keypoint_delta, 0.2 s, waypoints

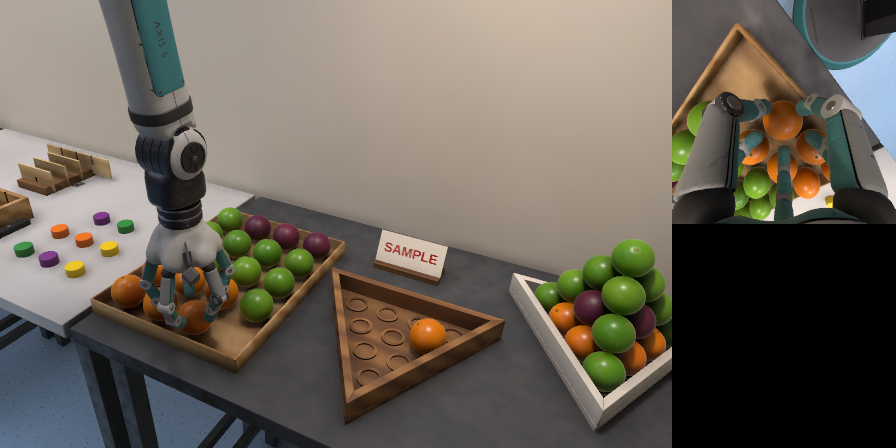R -204 497 615, 0 100 0, -83 0 56, 57, tips 0 -37 147, 34 -11 147, 21 29 146, -22 30 146, -35 -11 147. Base. Camera 1404, 2 49 87, 100 -4 0

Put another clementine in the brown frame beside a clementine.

R500509500490500506510500493t500508500i492503500m496494500r504494500l507502500 B500500500
